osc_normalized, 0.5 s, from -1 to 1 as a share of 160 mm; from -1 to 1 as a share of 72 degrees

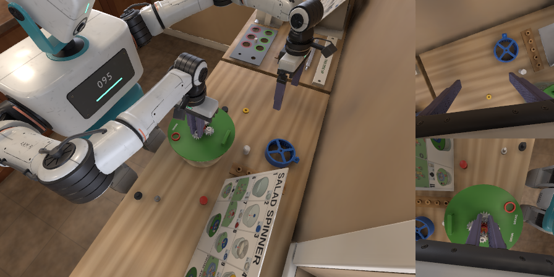R 372 83 165, 0 -1 -100, -100 -2 0, 16. L 578 351 202, 14 -2 -99, -13 -99 0, 128. Base. Camera 594 -219 745, -26 44 -86, 87 49 -1

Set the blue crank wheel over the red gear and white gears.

[-0.005, -0.036, 0.083, 0.000, 0.000, 0.000, 0.38, 0.060, -0.095, -0.072, 0.000, 0.000, 0.000, -1.00, 0.000, 0.000, 0.000]
